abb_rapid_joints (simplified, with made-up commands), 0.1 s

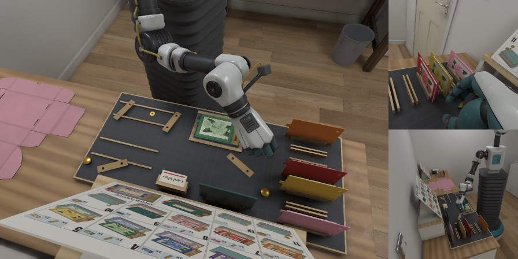R joints 17 22 92 14 -60 37, 575 -374 130, 28 23 -93, 86 -49 14, 18, tips 15 30 125, 24 64 126, 6 64 126, -10 41 66, -22 39 60. Torso joints 428. Base. Camera 621 -739 725, -34 41 -85, 80 60 -3
MoveAbsJ [17.1,22.4,91.6,14.4,-60.2,36.9], v10, fine, tool0;
g_MoveTo 18.4;
Set_thumb [15.5,30.1,124.5];
Set_index [23.8,63.7,125.6];
Set_middle [5.9,63.5,125.6];
Set_ring [-9.8,40.6,66.2];
Set_little [-21.6,39.1,59.9];
Set_torso [428.2];
Set_base [0.0,0.0,0.0];

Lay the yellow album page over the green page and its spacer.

MoveAbsJ [20.2,20.1,87.5,7.3,-59.1,46.6], v300, fine, tool0;
g_MoveTo 18.6;
Set_thumb [15.4,30.0,124.5];
Set_index [23.8,63.6,125.6];
Set_middle [5.9,63.4,125.6];
Set_little [-21.5,39.1,60.0];
